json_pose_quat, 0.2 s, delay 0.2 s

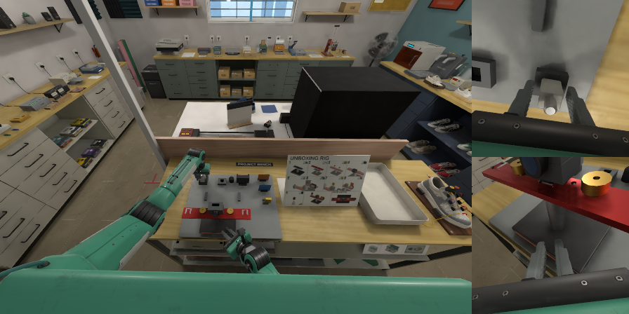R 376 53 70, 62 61 -50, 70 -71 0, 14. L 688 216 50, 0 0 -100, 0 100 0, 49. Base. Head 1 47. Camera 134 2 849, 68 1 -73, 2 -100 0
{"right": {"position": [0.376, 0.053, 0.070], "rotation": [0.190, -0.802, -0.327, -0.463], "gripper": 0.014}, "left": {"position": [0.688, 0.216, 0.050], "rotation": [0.002, 0.000, 1.000, 0.002], "gripper": 0.049}, "base": [0.000, 0.000, 0.000], "head": [0.018, 0.822]}

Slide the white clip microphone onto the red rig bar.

{"left": {"position": [0.689, 0.217, 0.047], "rotation": [0.001, 0.000, 1.000, 0.002], "gripper": 0.009}, "head": [0.018, 0.820]}
